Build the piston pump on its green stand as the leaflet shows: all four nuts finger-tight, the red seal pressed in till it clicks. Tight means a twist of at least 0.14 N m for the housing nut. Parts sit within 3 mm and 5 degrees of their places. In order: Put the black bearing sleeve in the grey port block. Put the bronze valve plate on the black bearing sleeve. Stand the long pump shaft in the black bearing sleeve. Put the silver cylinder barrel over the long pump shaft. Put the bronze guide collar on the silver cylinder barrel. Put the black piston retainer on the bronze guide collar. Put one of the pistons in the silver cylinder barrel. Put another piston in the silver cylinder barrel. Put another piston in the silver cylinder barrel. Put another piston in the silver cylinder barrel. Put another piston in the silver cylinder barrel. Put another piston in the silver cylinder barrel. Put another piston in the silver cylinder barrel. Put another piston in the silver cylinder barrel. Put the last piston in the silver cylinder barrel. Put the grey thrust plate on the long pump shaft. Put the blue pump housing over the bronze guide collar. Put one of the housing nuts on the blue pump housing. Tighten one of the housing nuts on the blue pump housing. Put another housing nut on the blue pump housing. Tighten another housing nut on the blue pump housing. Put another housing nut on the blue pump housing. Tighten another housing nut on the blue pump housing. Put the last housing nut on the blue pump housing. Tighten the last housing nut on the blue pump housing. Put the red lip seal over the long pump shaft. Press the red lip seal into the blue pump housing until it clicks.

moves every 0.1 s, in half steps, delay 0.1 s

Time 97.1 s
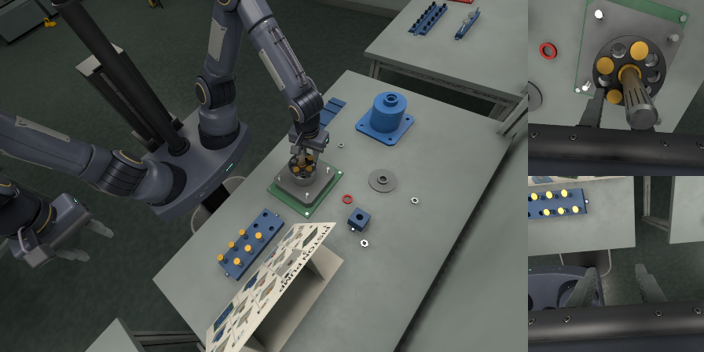C557 R389615289500600500434500425050e331562342 L502680373500600499414500551030e470566419

hold
L499464503
L499428503500500500503
L499402503
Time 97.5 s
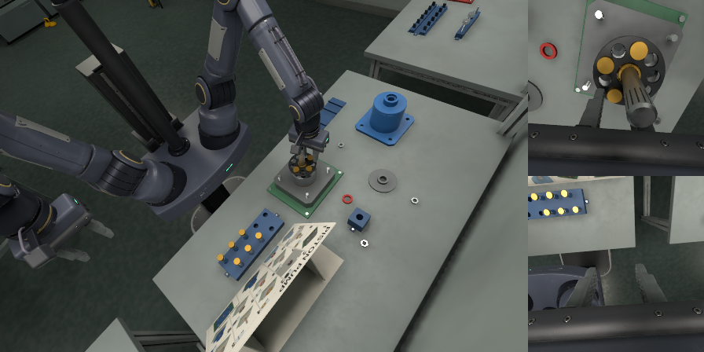C557 R389615289500600500434500425050e331562342 L502677373500600499414500551030e468566421

L497394499
L492394490500498500500
L481402477500494500500
L460452455503488501500
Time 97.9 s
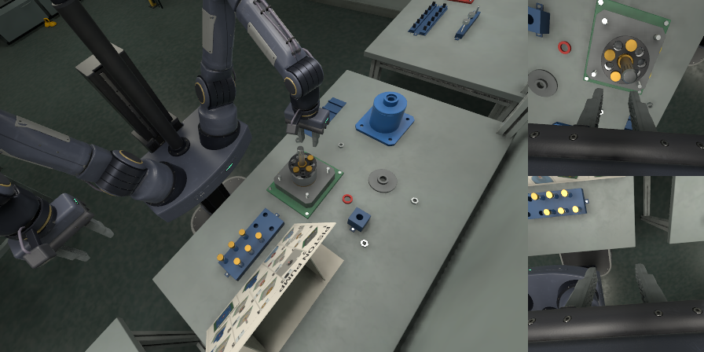C557 R389615289500600500434500425050e331562342 L502655372500600499414501551033e461562430

L441504432503482501500
L436540423500480500500
L439552424500480500500
L437558425500480500500
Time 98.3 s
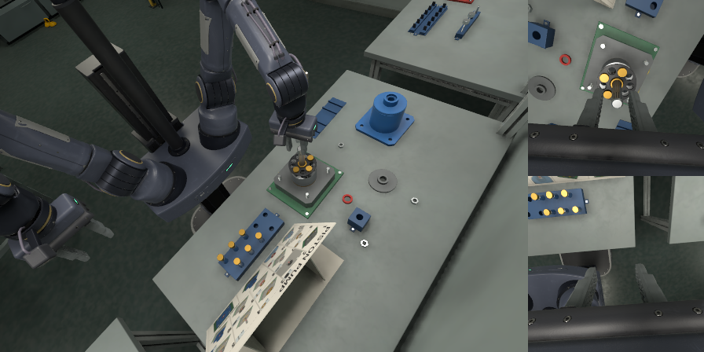C557 R389615289500600500434500425050e331562342 L491653359500600500409500541033e461562424

L439556426498480501500
L438558429498480501500
L441556430498482501500
L440556428498482501500
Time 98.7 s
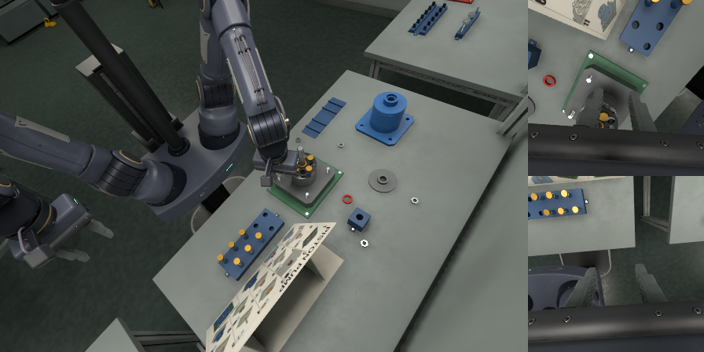C557 R389615289500600500434500425050e331562342 L477667340500600500403500525033e461566402

L440554428498480501500
L440554428499480498500e469532414
L444550433499482498500e467532421
L452544443498486501500e472532434
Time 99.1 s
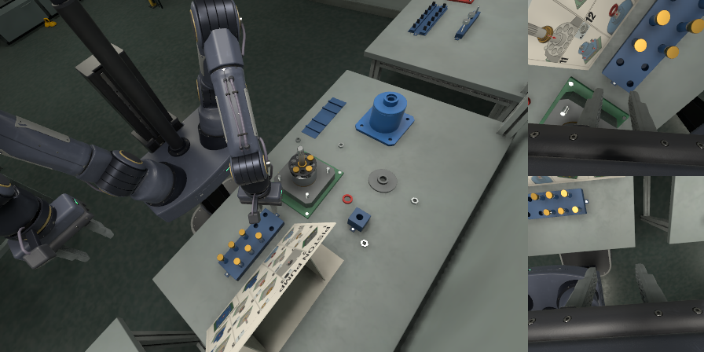C557 R389615289500600500434500425050e331563342 L464679324501600501401501511033e456573383

L463534456498488501500
L474524469498492501500
L481514482498494501500
L492506495
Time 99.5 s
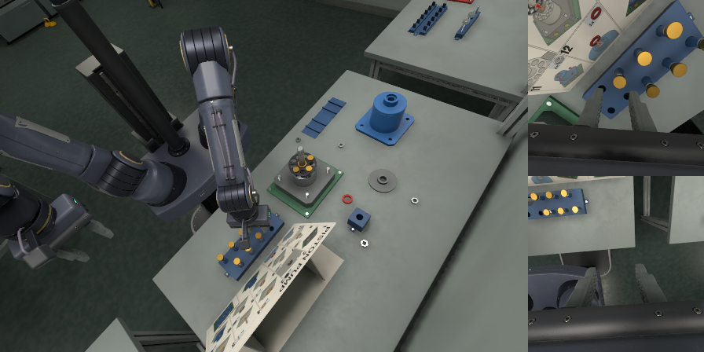C557 R389615289500600500434500425050e331563342 L457686316500600500400500503033e452577376

hold
hold
L501498502
hold
L501510502
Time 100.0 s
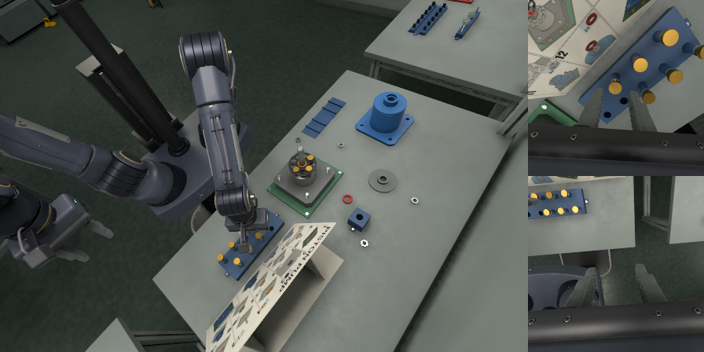C557 R389615289500600500434500425050e331563342 L456687315500600500400500502033e452578375

L501530502
L503538503
L503530503
L501518502
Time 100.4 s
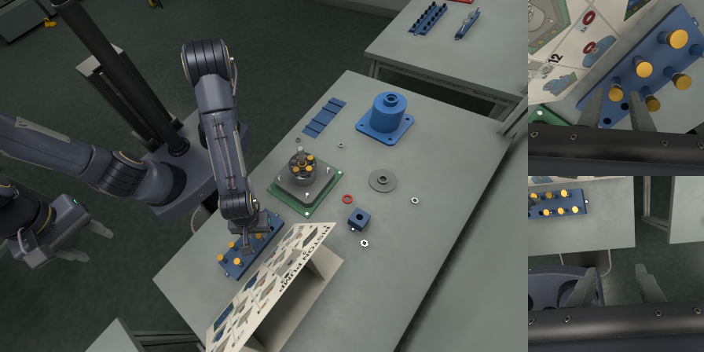C557 R389615289500600500434500425050e331563342 L456693314500600500400500502033e452580372

hold
hold
L501498504500500500476
hold
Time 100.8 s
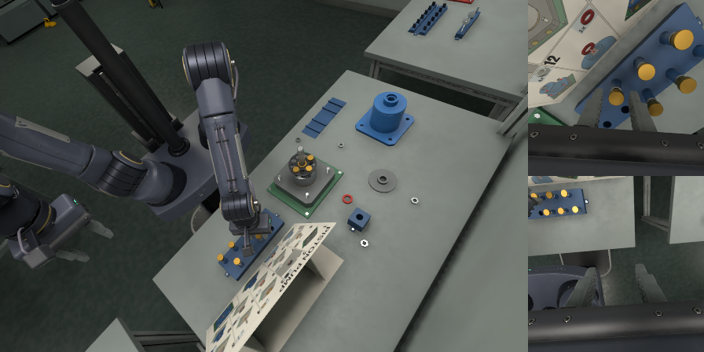C557 R389615289500600500434500425050e331563342 L456694314500600500400500502033e453581371

hold
hold
hold
hold
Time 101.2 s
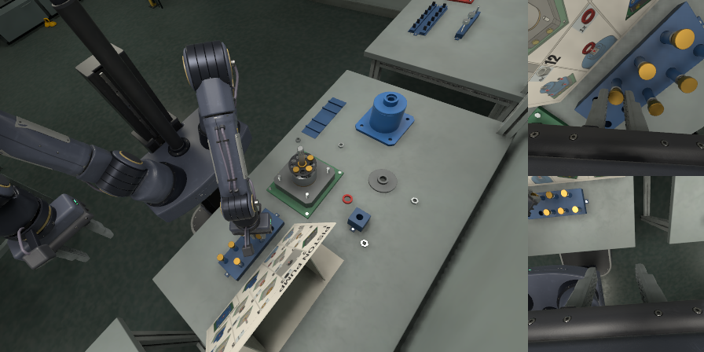C557 R389615289500600500434500425050e331563342 L457694315500600500400500502019e453581371

hold
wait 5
L501464502
L501430504
L500402506
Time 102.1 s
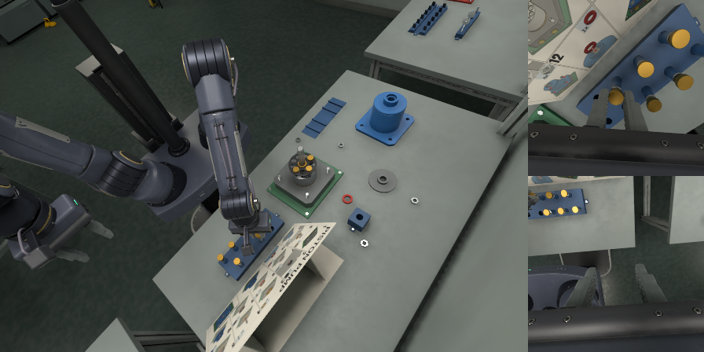C557 R389615289500600500434500425050e331563342 L457687315500600500400500502019e452578375

L502396512
L512402534
L522420562
L533438586
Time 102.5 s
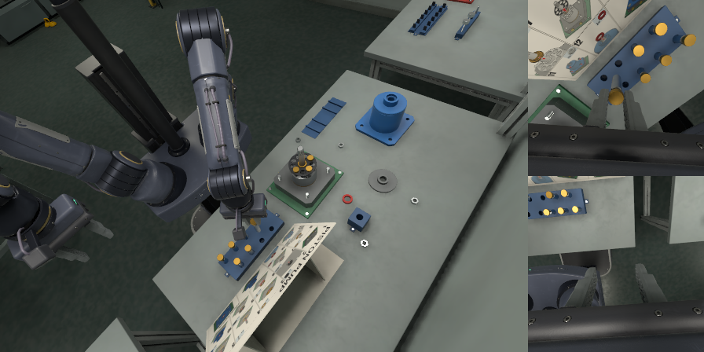C557 R389615289500600500434500425050e331563342 L458669319500600500400500502019e452571384

L537456595
L539468601
L537476603
L538482605
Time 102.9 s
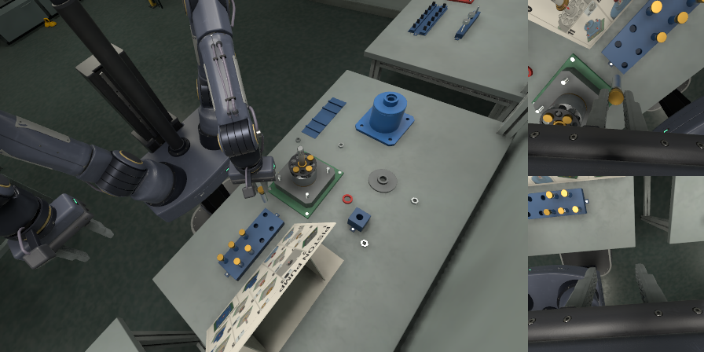C557 R389615289500600500434500425050e331563342 L466660339500600499400500502019e454563404

L540486605
L543490601
L549492599
L556494595
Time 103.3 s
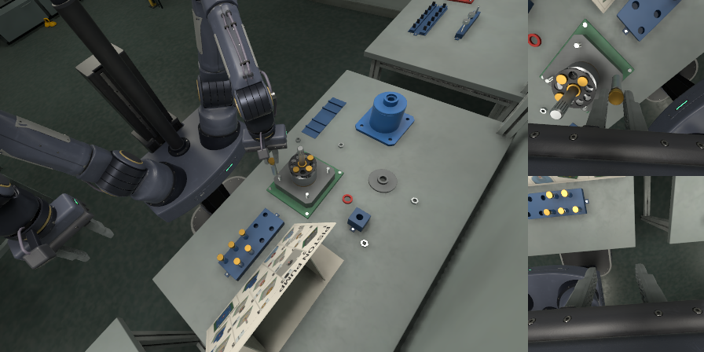C557 R389615289500600500434500425050e331563342 L475658361500600500400500502019e455560424

L559500581
L560506555
L556510531
L541510508
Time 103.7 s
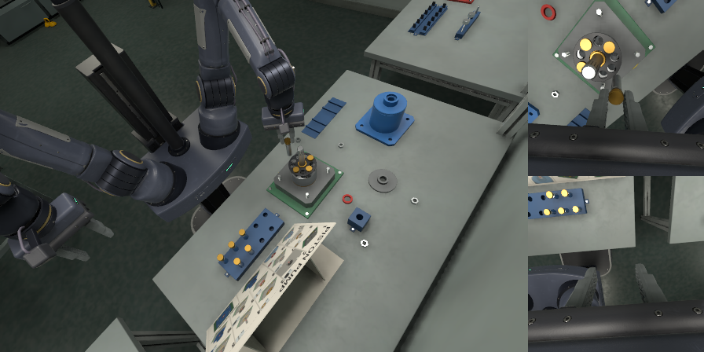C557 R389615289500600500434500425050e331563342 L488658376500600500400500502019e454560435

L526508497
L513504495
hold
hold
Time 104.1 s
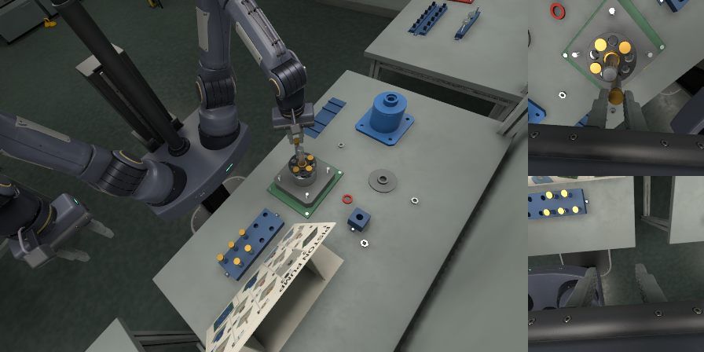C557 R389615289500600500434500425050e331563342 L493660376500600500400500502019e456561432

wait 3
L498498501
hold
L498498501
hold
hold
L499508503
L499520503
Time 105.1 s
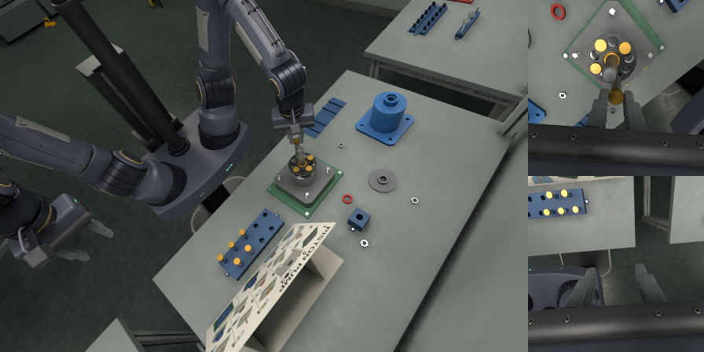C557 R389615289500600500434500425050e331563342 L493661376500600500400500502019e457561432

L499528503
L499530503
L499544503
L498556501
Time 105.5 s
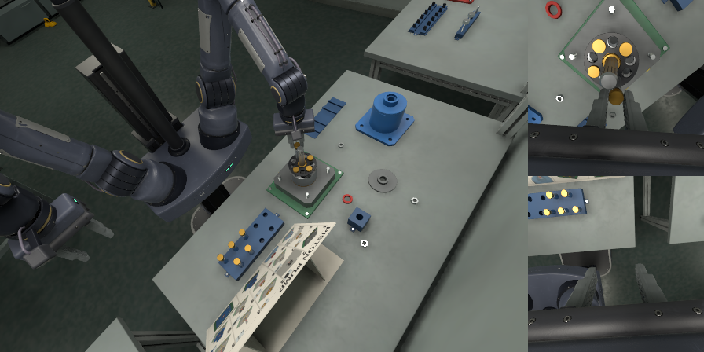C557 R389615289500600500434500425050e331563342 L493667376500600500400500502019e458561429

L498556501
L496542501
L497530503
L497520503
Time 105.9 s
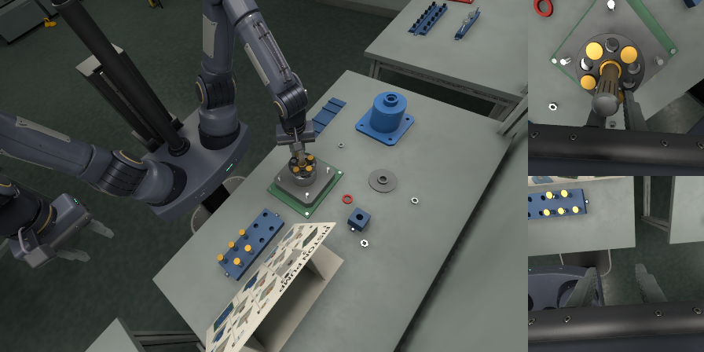C557 R389615289500600500434500425050e331563342 L493678376500600500400500502019e462563422

L499508503
L498502501
hold
hold
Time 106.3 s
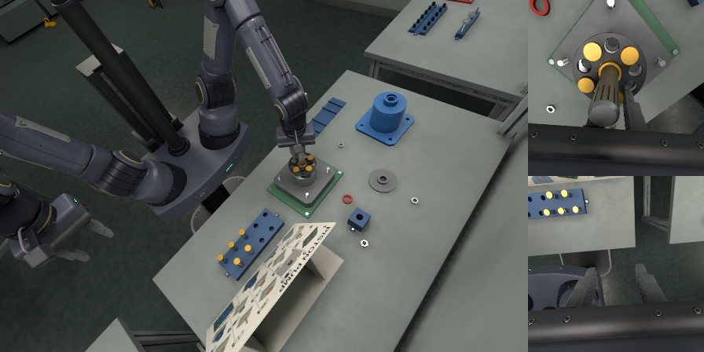C557 R389615289500600500434500425050e331563342 L493680376500600500400500502019e464563421

L499500503500500500515
L499500503500500500511
hold
hold
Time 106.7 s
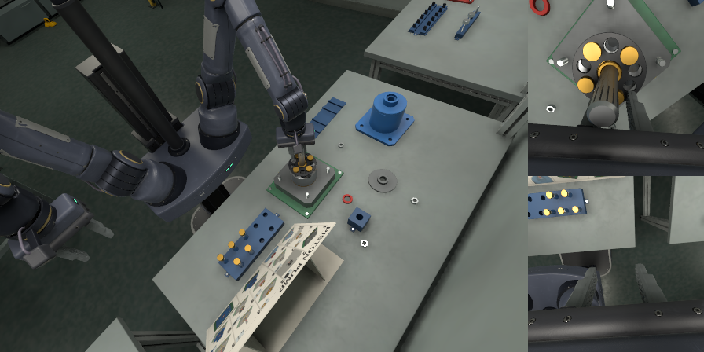C557 R389615289500600500434500425050e331563342 L493680376500600500400500502034e464563420

L498498501
hold
hold
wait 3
L499464503
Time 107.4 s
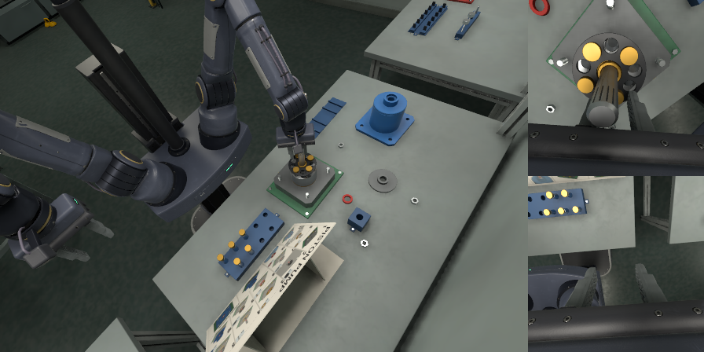C557 R389615289500600500434500425050e331563342 L493680376500600500400500502030e464564420

L499426503498500501503
L498402501
L497396499
L490390489
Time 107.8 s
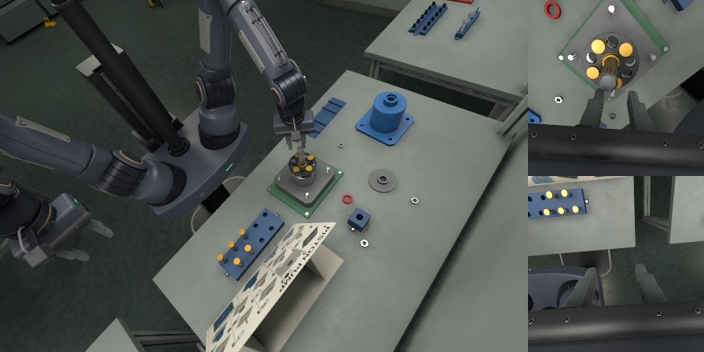C557 R389615289500600500434500425050e331563342 L493661376500600499400500502032e457561432

L477406477502498499500
L456454454502496499500
L439508433501494502500
L432542423501494502500e504498428
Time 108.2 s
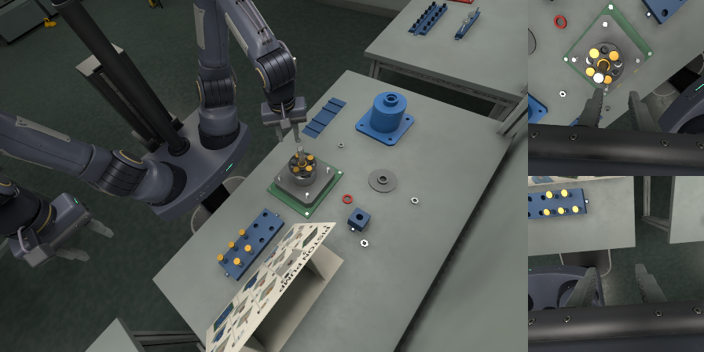C557 R389615289500600500434500425050e331563342 L484650366500600500400500499033e455560432

L433552426500494500500
L434554428500492500500
L433558426498492501500
L435556428498494501500
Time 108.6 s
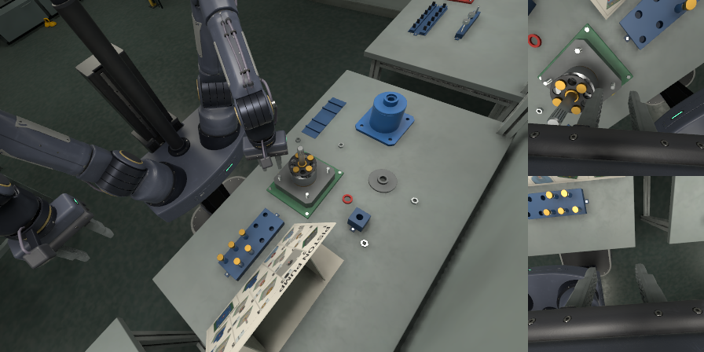C557 R389615289500600500434500425050e331563342 L472661352500600501400500494033e455560418

L435554428498494501500
L433556426498494501500
L436556430498494501500
L437554431500494500500
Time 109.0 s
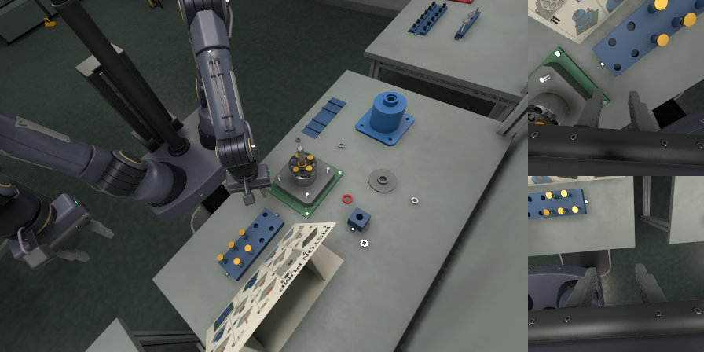C557 R389615289500600500434500425050e331563342 L457675334500600500401500489033e452566394

L438552433500494500500
L445544441497494499500
L458536454
L472524470498498501500
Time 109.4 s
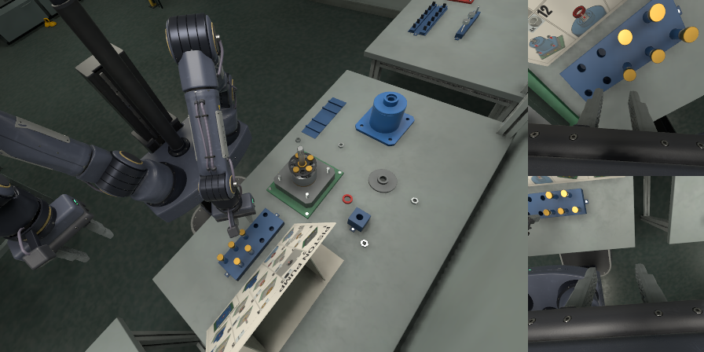C557 R389615289500600500434500425050e331563342 L445685321501600500401501485033e446573379

L481516482
L490506491
hold
hold
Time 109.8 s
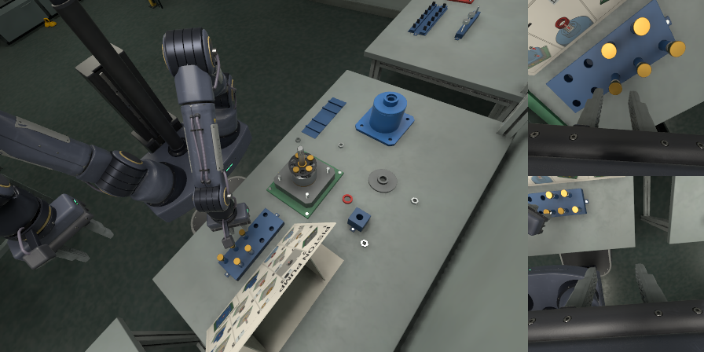C557 R389615289500600500434500425050e331563342 L443687318500600500401500485033e444575375

hold
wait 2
L502498506
hold
hold
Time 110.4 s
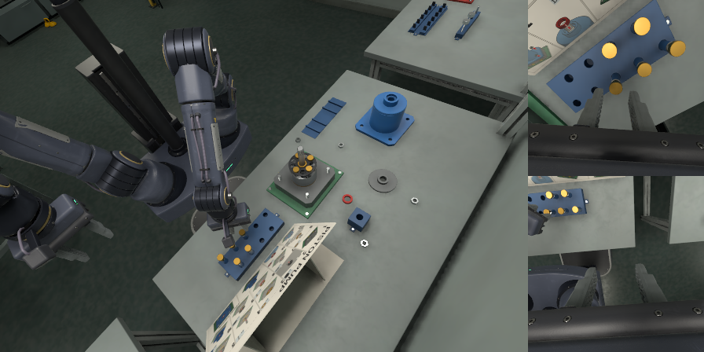C557 R389615289500600500434500425050e331563342 L443687318500600500401500485033e445575376

L501500502
hold
L501502502
L501518502
L501534504
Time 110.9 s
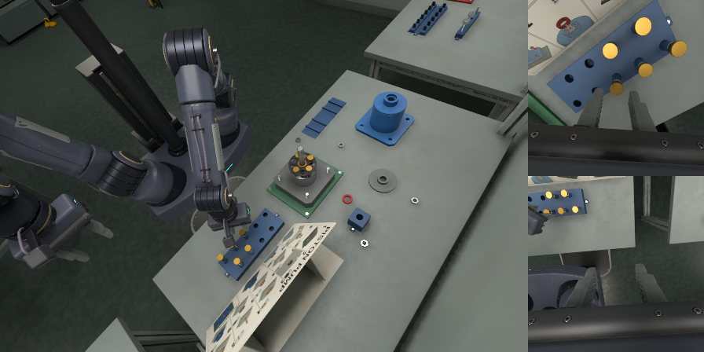C557 R389615289500600500434500425050e331563342 L443688318500600500401500485033e445576375

L499536504
L499526503
L499512503
hold
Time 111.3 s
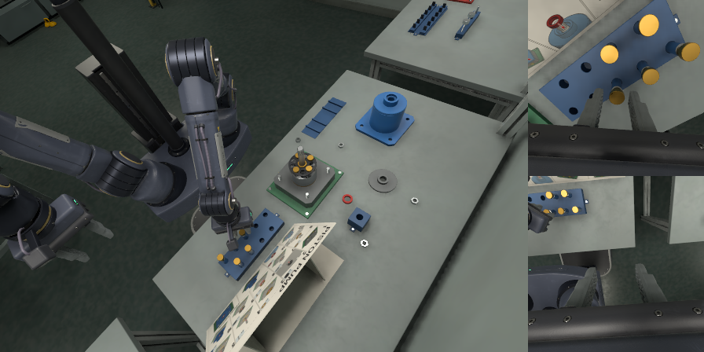C557 R389615289500600500434500425050e331563342 L443694318500600500401500485033e445578372

hold
L499498503500500500476
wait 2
L501498502
hold
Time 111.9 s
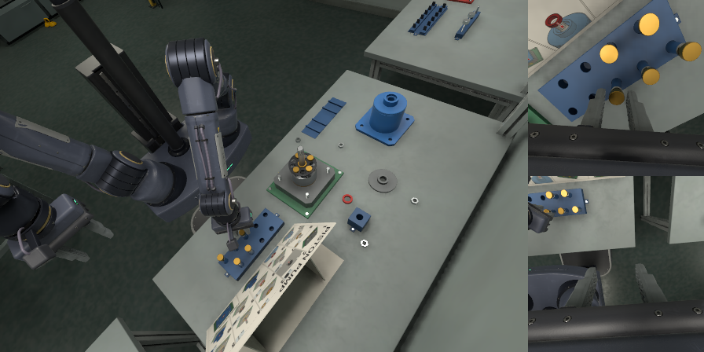C557 R389615289500600500434500425050e331563342 L443694318500600500401500485021e445578372

hold
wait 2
L499462503
L501426502
L502400506
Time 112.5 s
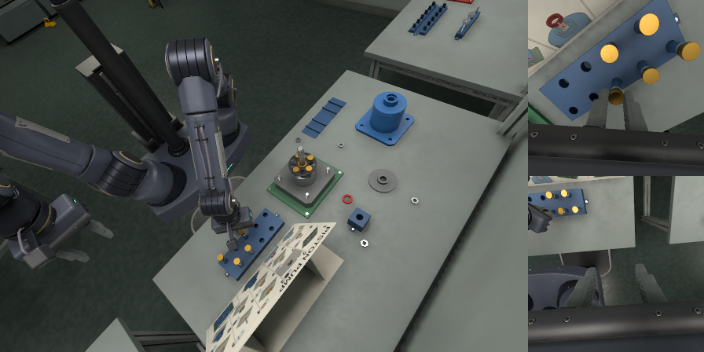C557 R389615289500600500434500425050e331563342 L443692318500600500401500485019e445577373

L510394511500498500500
L531400527500496500500
L554420544500494500500
L572442559500494500500
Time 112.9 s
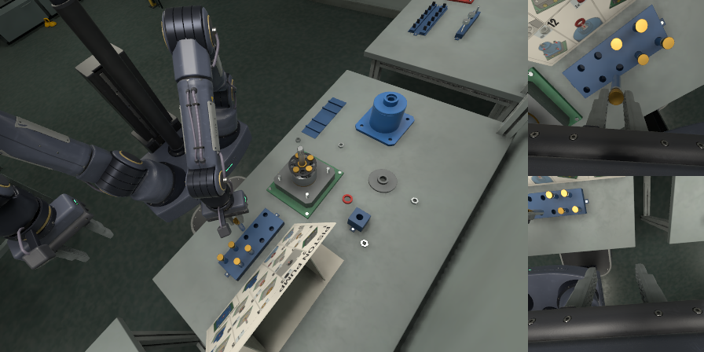C557 R389615289500600500434500425050e331563342 L446670321500600500401500484019e446568386

L582456568500492500500
L586470573502492499500
L588478572502492499500
L588484572500492500500
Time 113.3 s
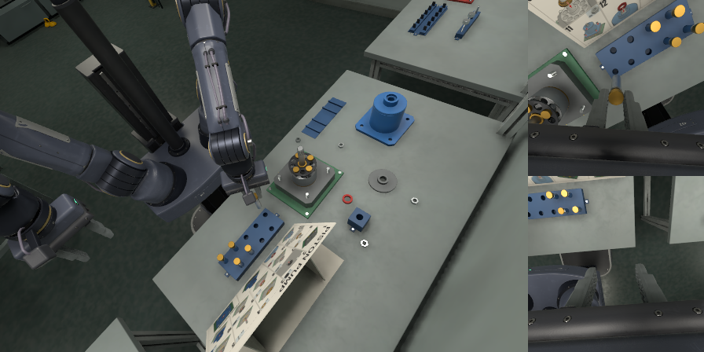C557 R389615289500600500434500425050e331563342 L463660334500600500402500478019e452563402

L589486574500490500500
L585490571500490500500
L585494569500492500500
L572500559499494498500e508498527
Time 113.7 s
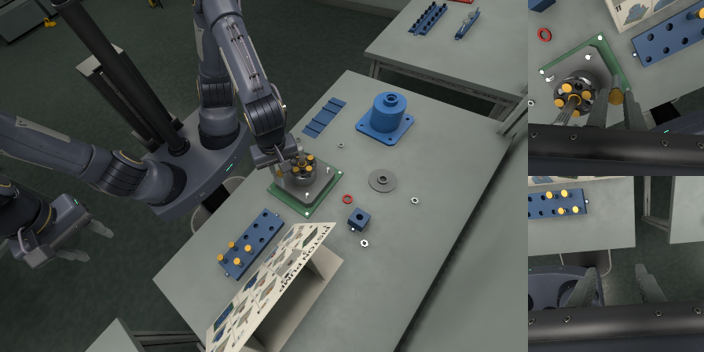C557 R389615289500600500434500425050e331563342 L482658349500600500404499472019e457562414

L556504548501494497500
L535510532
L519514518
L507508508500500500500
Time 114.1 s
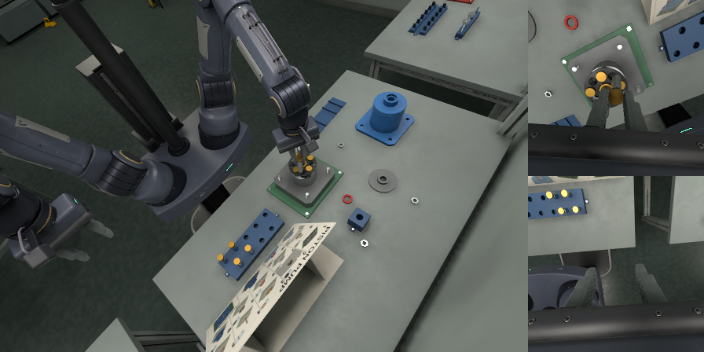C557 R389615289500600500434500425050e331563342 L494659360500600500405500468019e459562418

L501502504
hold
hold
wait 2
L498498501
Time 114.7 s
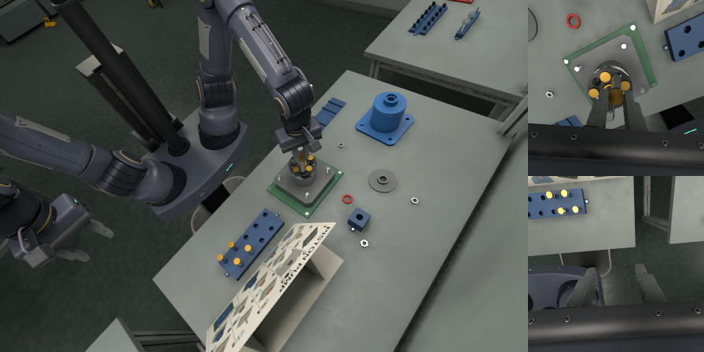C557 R389615289500600500434500425050e331563342 L495660360500600500405500468019e459562418

L496498501
L496498501
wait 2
L499508503
L499518504
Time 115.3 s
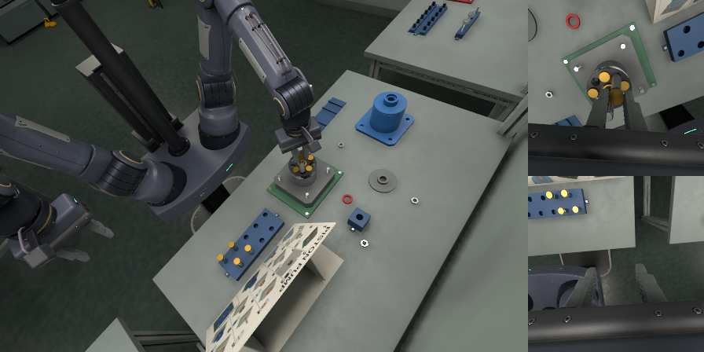C557 R389615289500600500434500425050e331563342 L495660360500600500405500468019e459562418

L499526504
L499528503
L499540503
L499552503
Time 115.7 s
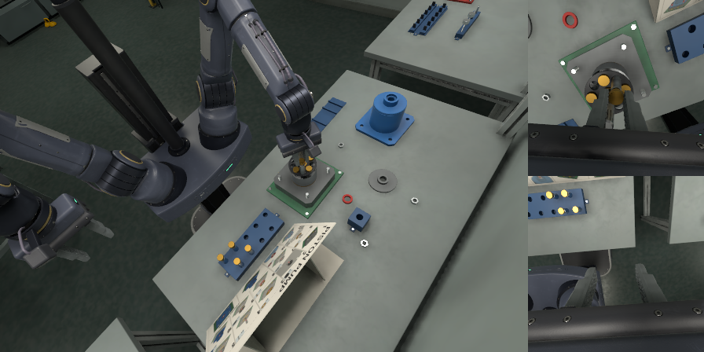C557 R389615289500600500434500425050e331563342 L495668361500600500405500468019e462563414

L498548501
L498538501
L499528503
L499518503
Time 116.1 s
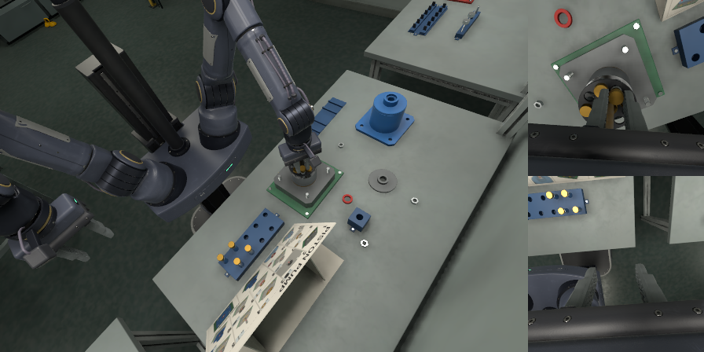C557 R389615289500600500434500425050e331563342 L495677360500600500405500468019e464565410

hold
hold
hold
L499500503500500500515
L499500503500500500511
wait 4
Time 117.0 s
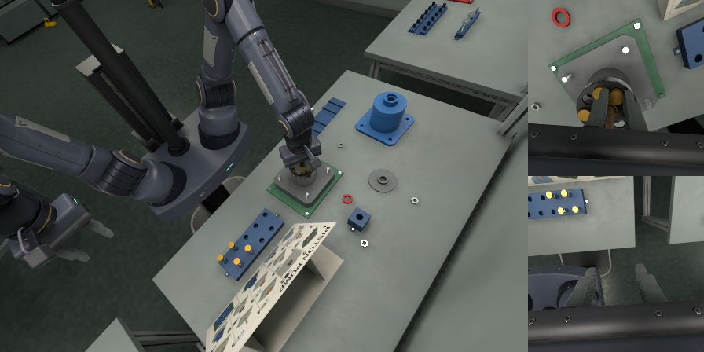C557 R389615289500600500434500425050e331563342 L495678361500600500405500468019e465566409

hold
hold
hold
hold
L486476486
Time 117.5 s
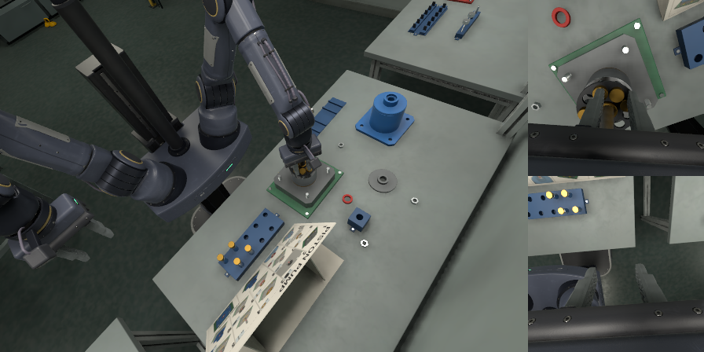C557 R389615289500600500434500425050e331563342 L495678361500600500405500468030e465566409

L471458468500500500503
L450470444
L435498428
L429516422
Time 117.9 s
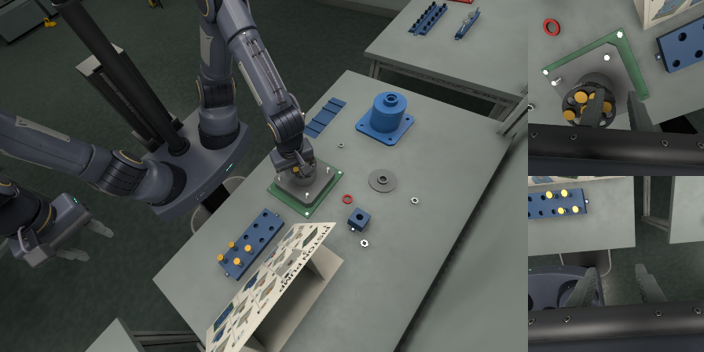C557 R389615289500600500434500425050e331563342 L486674349500600500405500468030e461565404

L428522418
L431522421
L426524418
L429524422
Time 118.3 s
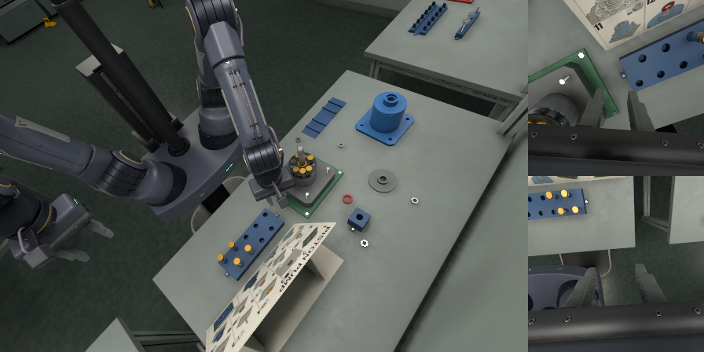C557 R389615289500600500434500425050e331563342 L472678333500600501405500468031e457568393

L429524422
L432524423
L435522426
L443518438
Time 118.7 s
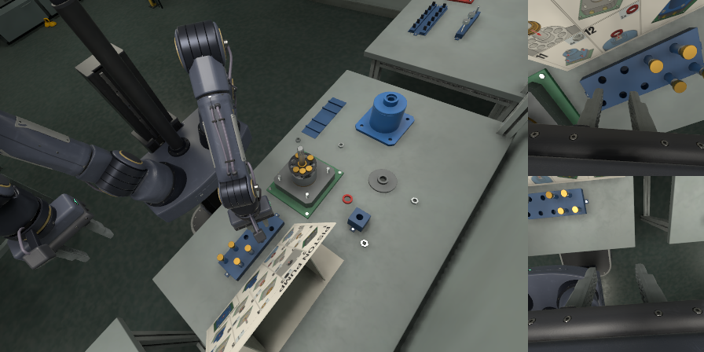C557 R389615289500600500434500425050e331563342 L456684314500600501405500468033e449577375

L452516449
L468510465
L480506480
L490502491
